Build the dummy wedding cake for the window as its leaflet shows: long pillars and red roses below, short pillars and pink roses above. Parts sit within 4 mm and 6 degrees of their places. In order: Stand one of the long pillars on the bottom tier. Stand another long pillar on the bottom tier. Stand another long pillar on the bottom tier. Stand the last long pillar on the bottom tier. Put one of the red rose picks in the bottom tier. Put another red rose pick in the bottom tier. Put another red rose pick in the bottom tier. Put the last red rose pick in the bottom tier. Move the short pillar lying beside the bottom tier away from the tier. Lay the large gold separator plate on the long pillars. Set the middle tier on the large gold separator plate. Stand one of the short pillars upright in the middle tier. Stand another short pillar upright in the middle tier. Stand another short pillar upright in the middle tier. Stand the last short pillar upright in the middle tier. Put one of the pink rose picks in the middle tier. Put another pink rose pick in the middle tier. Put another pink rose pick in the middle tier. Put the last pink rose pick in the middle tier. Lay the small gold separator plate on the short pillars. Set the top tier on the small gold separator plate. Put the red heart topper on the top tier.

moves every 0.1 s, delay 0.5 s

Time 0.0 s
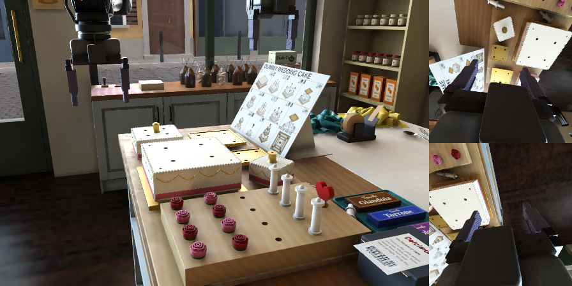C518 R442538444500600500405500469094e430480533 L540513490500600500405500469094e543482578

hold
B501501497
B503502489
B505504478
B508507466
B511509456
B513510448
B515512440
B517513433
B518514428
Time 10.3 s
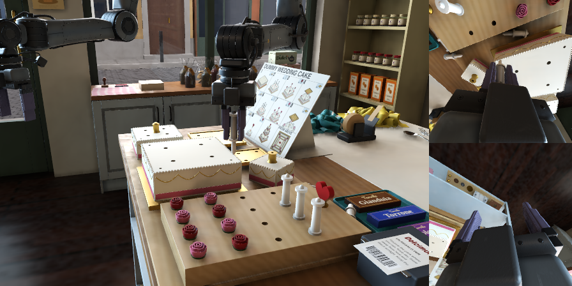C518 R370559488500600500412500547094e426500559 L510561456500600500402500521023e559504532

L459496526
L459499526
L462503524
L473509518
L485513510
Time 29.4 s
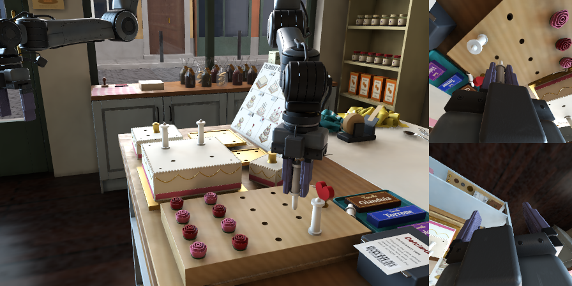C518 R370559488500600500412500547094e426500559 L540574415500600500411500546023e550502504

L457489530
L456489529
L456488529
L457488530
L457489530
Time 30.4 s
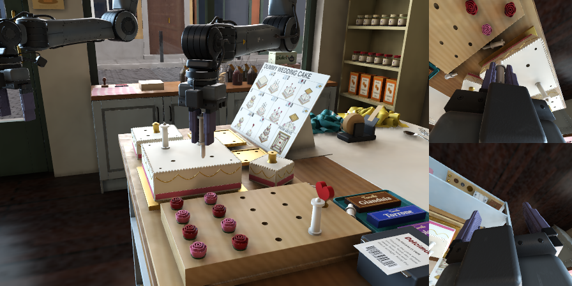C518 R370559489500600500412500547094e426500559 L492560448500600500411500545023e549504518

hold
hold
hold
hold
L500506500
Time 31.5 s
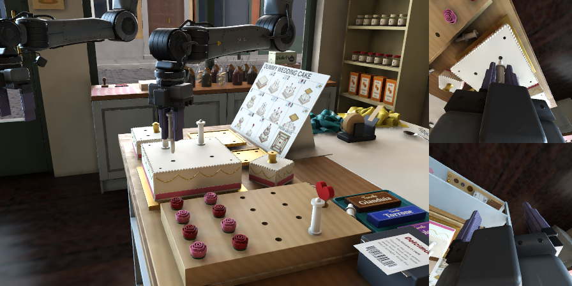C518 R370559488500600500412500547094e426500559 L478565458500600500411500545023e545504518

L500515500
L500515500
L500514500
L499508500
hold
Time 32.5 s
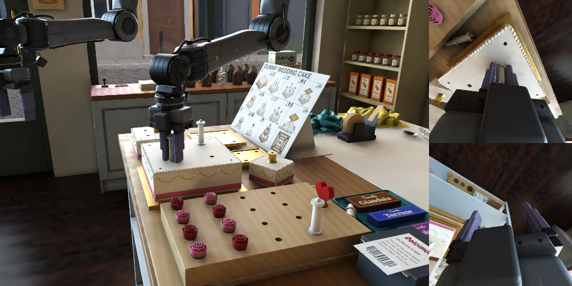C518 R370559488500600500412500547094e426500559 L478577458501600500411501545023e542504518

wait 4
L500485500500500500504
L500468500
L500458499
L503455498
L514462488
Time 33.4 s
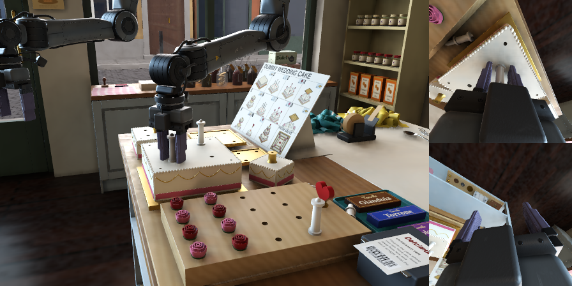C518 R370559488500600500412500547094e426500559 L478577458501600500411501545037e542504518

L527475477
L537489470
L540499467
L541504467500500500500
L541506466
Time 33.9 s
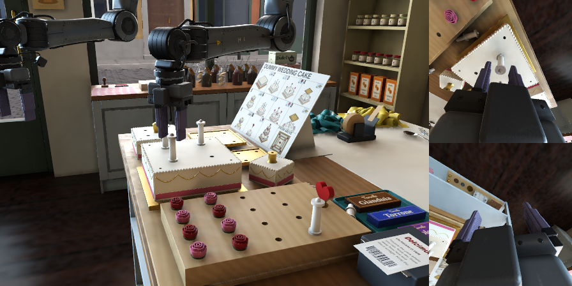C518 R370559489500600500412500547094e426500559 L479558457500600500411500546041e547504516

L541506466
L541506466
L541505466
L542505466
L541505465
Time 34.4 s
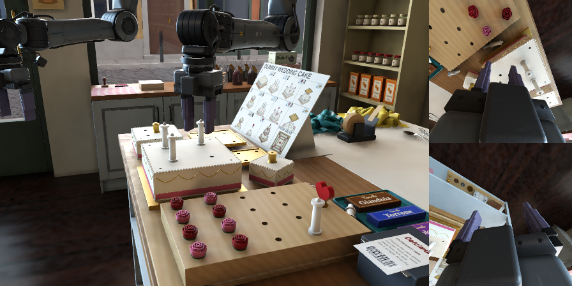C518 R370559489500600500412500547094e426500559 L499555440500600500411500545041e549504515

L541505466
L541505467
L541507466
L540509466
L538512469
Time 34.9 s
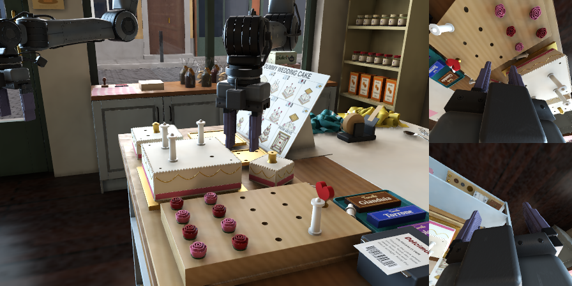C518 R370559489500600500412500547094e426500559 L522558421500600501411500545041e548503506

L527516479
L515518488
L506512496
L501504499
hold
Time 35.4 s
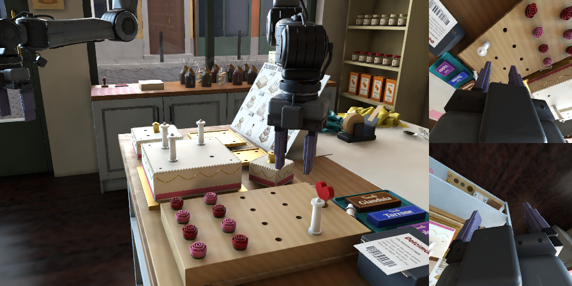C518 R370559488500600500412500547094e426500559 L544563402500600500411500545041e550498490

hold
hold
L500510500500500501500
L500520500
L500527500
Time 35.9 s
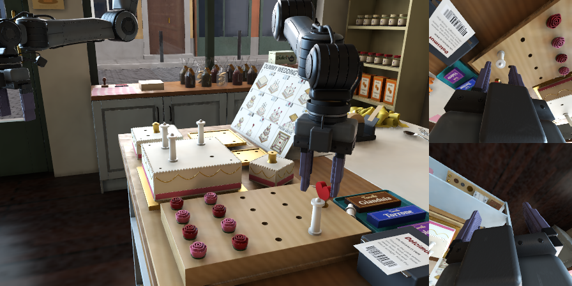C518 R370559489500600500412500547094e426500559 L550568397500600500411500545041e552496486

L500530499
L500529500
L500525499
L500519500
L500512500
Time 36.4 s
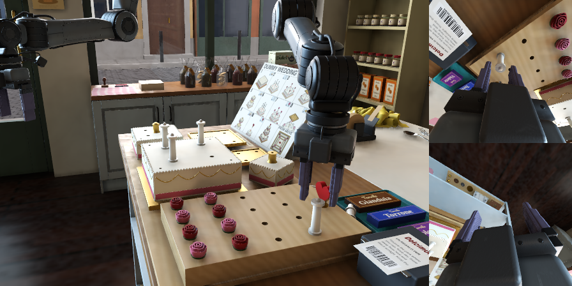C518 R370559489500600500412500547094e426500559 L550576397500600500411499545041e552495484

L500507500
hold
hold
hold
hold
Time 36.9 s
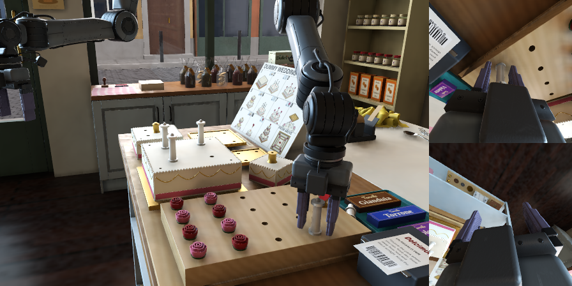C518 R370559488500600500412500547094e426500559 L550588397500600500411500545041e552491477

hold
L500500500500500500460
hold
hold
hold
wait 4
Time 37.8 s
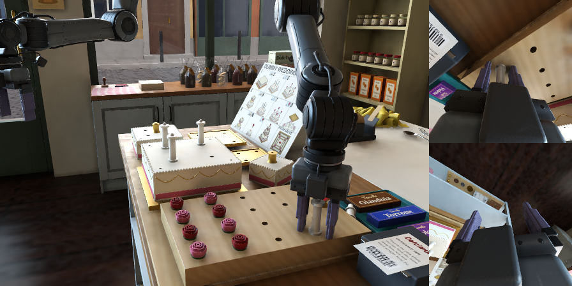C518 R370559489500600500412500547094e426500559 L550589397500600500411500545041e552490476

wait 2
L500492500
L500483500
L500477500
L498475502
L489474515
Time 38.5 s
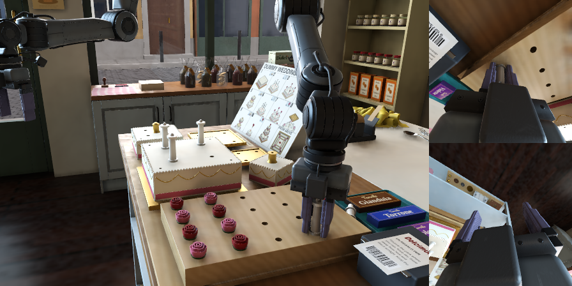C518 R370559489500600500412500547094e426500559 L550589397500600500411500545023e552490476

L479476530
L472482540
L469486542
L468488543
L468489544
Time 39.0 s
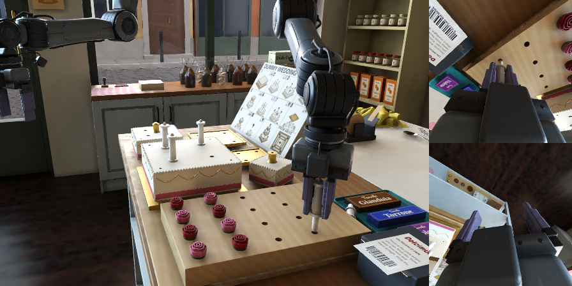C518 R370559488500600500412500547094e426500559 L549576399500600500411500545023e551496487

L468490544
L468489543
L468489543
L469489543
L469489543
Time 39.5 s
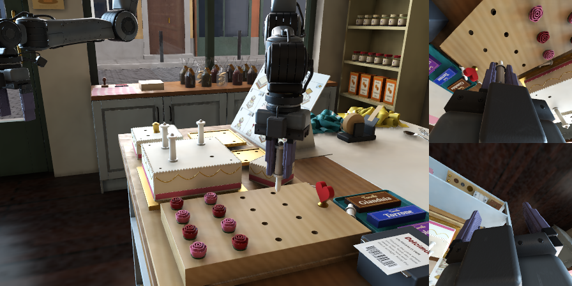C518 R370559488500600500412500547094e426500559 L532568422500600500411500545023e549504511

L469489543
L469492543
L471496541
L477505531
L486512518
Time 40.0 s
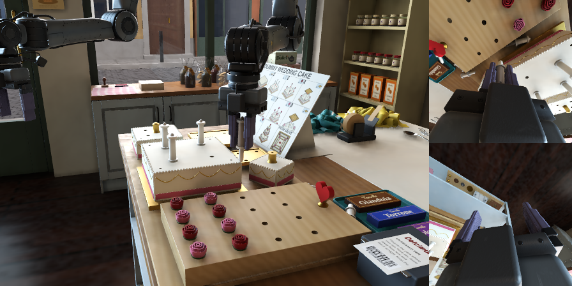C518 R370559489500600500412500547094e426500559 L515561446500600500411500545023e555504528

L494509507
hold
L500500500
hold
hold
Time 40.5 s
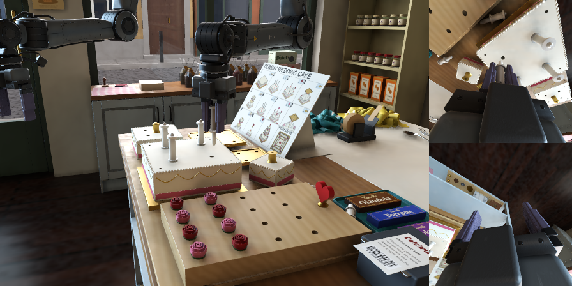C518 R370559489500600500412500547094e426500559 L502562465500600500411500545023e562504532

L501506500
L501512500499500499500
L500514501
L500512500
L500511500
L500510500
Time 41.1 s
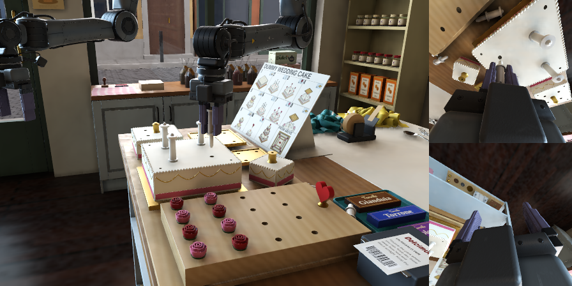C518 R370559488500600500412500547094e426500559 L502563466500600500411500545023e562504533

L500512500
L500515500
L500516500
L500514500
L500508500
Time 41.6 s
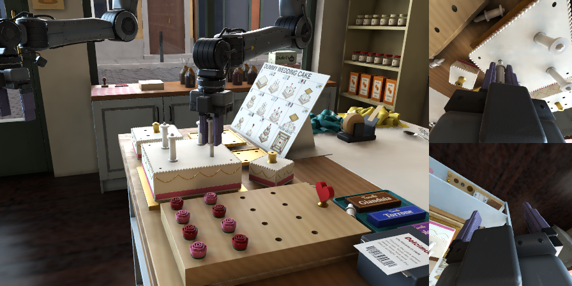C518 R370559489500600500412500547094e426500559 L502570466500600499411501545023e561504533

hold
hold
L500501500500500500514
hold
hold
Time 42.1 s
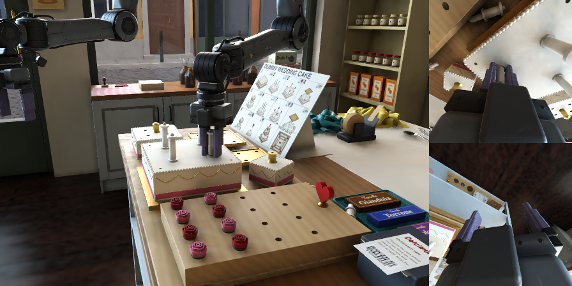C518 R370559488500600500412500547094e426500559 L502577466500600499411501545023e559504533

hold
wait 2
L500484500500500500507
L500467500
L500457500
L499457498
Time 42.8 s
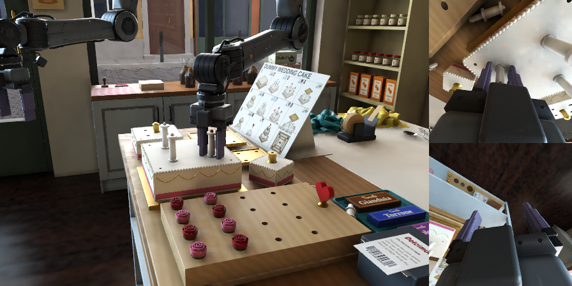C518 R370559489500600500412500547094e426500559 L502578466500600499411501545037e559504533

L494472484501505500500
L488491468501511500500
L483505459500513500500
L483513458500514500500
L485515459500514500500
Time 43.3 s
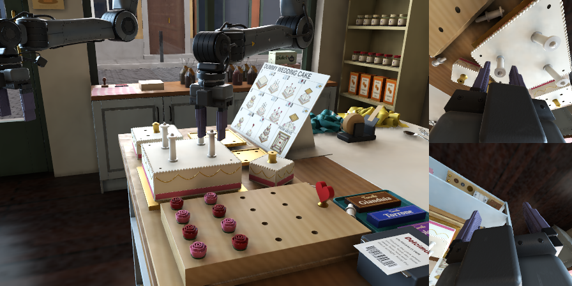C518 R370559489500600500412500547094e426500559 L501561466500600499411501545044e563503532

L485515458500514500500
L484516458500513500500
L484517459499513500500
L485519462499513500500
L488522466500511500500
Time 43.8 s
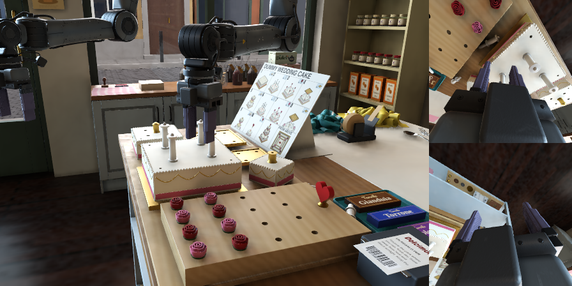C518 R370559489500600500412500547094e426500559 L493563445500600500424500565044e548504517

L492522476500507501500
L496518488499504501500
L499511497
hold
hold
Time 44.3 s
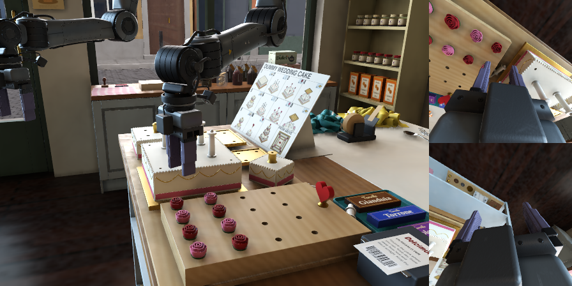C518 R370559489500600500412500547094e426500559 L485574424501600501442500582044e534498496

hold
hold
L500508500
L500516500
L500519500
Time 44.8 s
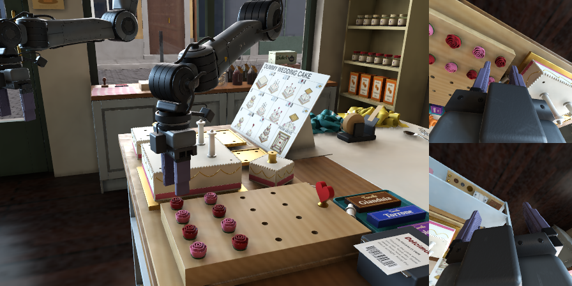C518 R370559488500600500412500547094e426500559 L484578420500600500445500584044e532496492

L500518500
L500514501
L500510501
L500506500
hold
hold
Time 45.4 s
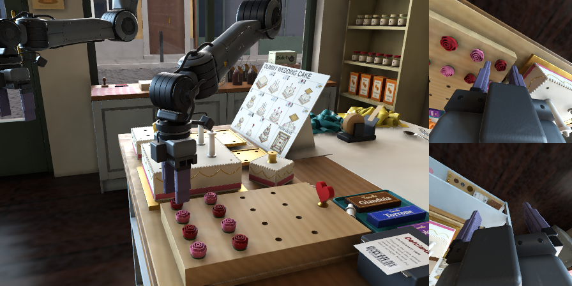C518 R370559488500600500412500547094e426500559 L484585420500600500445500584044e530494488

hold
L500500501500500500460
L500500500500500500460
L500500500500500500460
hold
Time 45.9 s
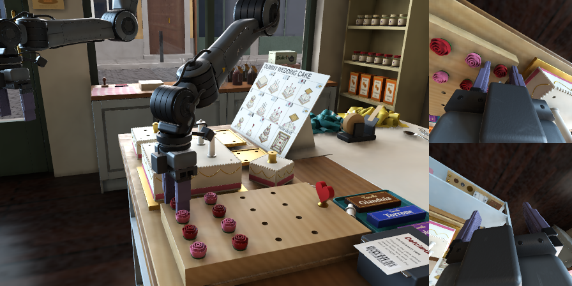C518 R370559488500600500412500547094e426500559 L484589420500600500445500584044e529493487

hold
L500500500500500500471
hold
hold
hold
hold
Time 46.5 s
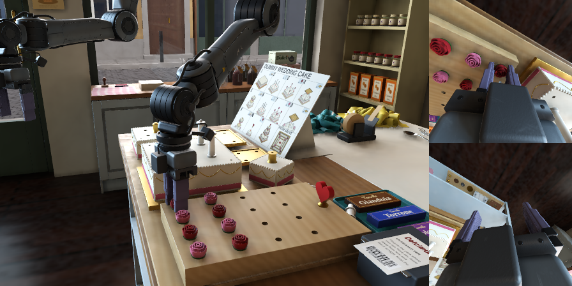C518 R370559489500600500412500547094e426500559 L484589420500600500445500584026e530493487

hold
L500486500
L501471502e507510517
L503466512e511514527
L504467525
L507472537
L509477544
L509481547
L509483548501500499500
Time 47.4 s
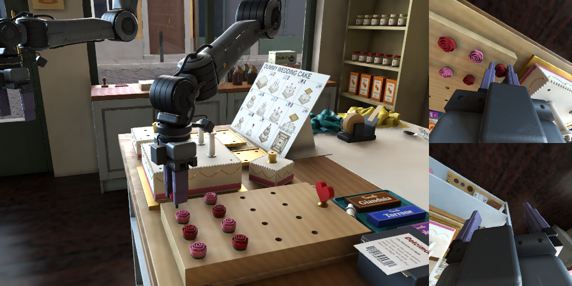C518 R370559488500600500412500547094e426500559 L484580421499600500445500584026e533497494

L509483548
L509483548
L509483548
L510483547
L510483547
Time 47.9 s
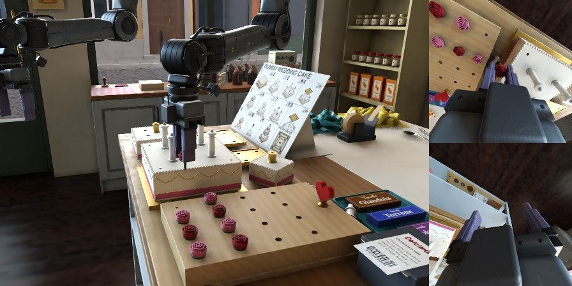C518 R370559489500600500412500547094e426500559 L488566443500600499445500584026e546504515

L509483548
L509483548
L509485547
L509494547
L509507545
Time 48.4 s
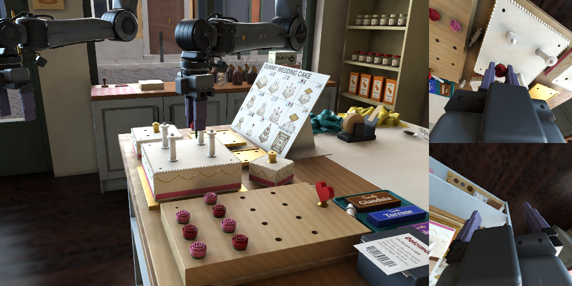C518 R370559489500600500412500547094e426500559 L493557468500600499445501584026e562504531

L506525533
L503538518
L501536508
L500526502
L500513500
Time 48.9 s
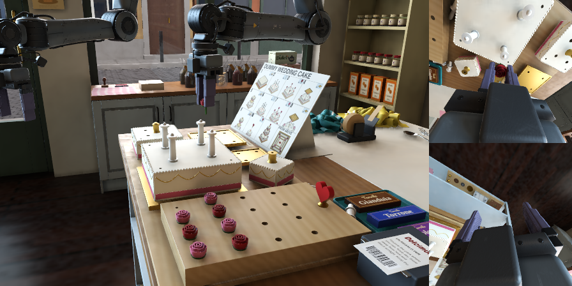C518 R370559489500600500412500547094e426500559 L498550494500600499445501584026e581499535

hold
hold
hold
hold
L500506499
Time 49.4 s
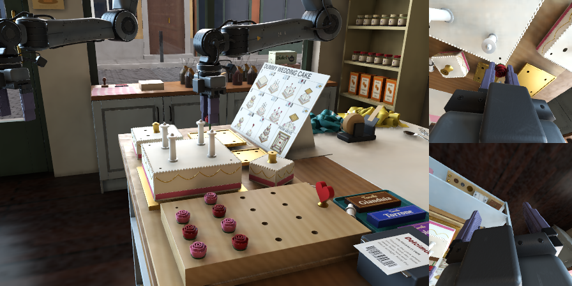C518 R370559489500600500412500547094e426500559 L500566502501600500445500584026e582498536

L500512499501500500500
L500512500
L500510501
L500510500
L500511499
L500512500
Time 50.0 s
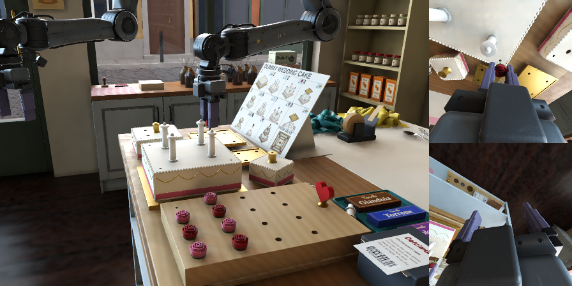C518 R370559488500600500412500547094e426500559 L500569501500600501445500584026e581498537

L500512500
L500507500
L500502500
hold
hold
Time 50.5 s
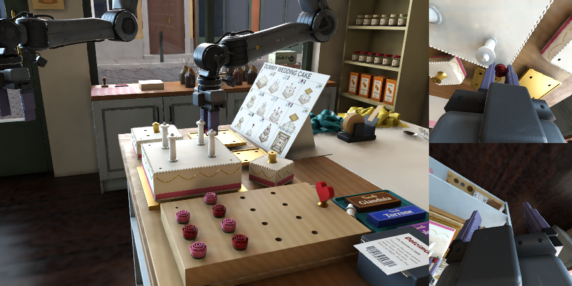C518 R370559489500600500412500547094e426500559 L500575502500600501445499584026e580499537

L500501500500500499514
hold
L500501500500500500500
hold
hold
hold
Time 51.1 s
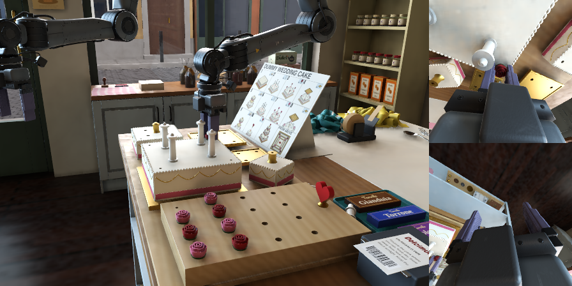C518 R370559489500600500412500547094e426500559 L500577502501600501445500584026e579499537

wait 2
L501487500500500500504
L502475497
L508474484500502500500
L514478469500503500500
L519488459500503500500
